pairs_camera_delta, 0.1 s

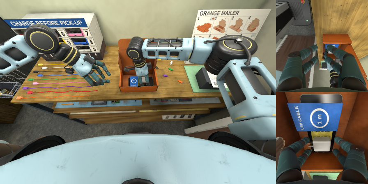R 41 -78 572, 22 45 86, -5 -88 48, 61, tips 19 -39 131, 19 39 131, -19 38 131, -19 -39 131. L -155 -63 432, 50 39 77, -4 -88 48, 22, tips 19 19 131, 19 -19 131, -19 -19 131, -19 19 131. Base. Camera 1351, 0 -48 -88

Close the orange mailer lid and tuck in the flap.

R: position x=+0 y=-16 z=-31 rotation rx=+0.0 ry=+0.0 rz=+0.0 grip=-3 thumb thumb_x=+0 thumb_y=+3 thumb_z=+0 index index_x=+0 index_y=-3 index_z=+0 middle middle_x=+0 middle_y=-2 middle_z=+0 ring ring_x=+0 ring_y=+2 ring_z=+0 | L: position x=+0 y=+0 z=+0 rotation rx=+0.1 ry=-0.1 rz=+0.0 grip=+1 thumb thumb_x=+0 thumb_y=+0 thumb_z=+0 index index_x=+0 index_y=+0 index_z=+0 middle middle_x=+0 middle_y=+0 middle_z=+0 ring ring_x=+0 ring_y=+0 ring_z=+0 | base forward=+0 left=+0 turn_left=+0.0
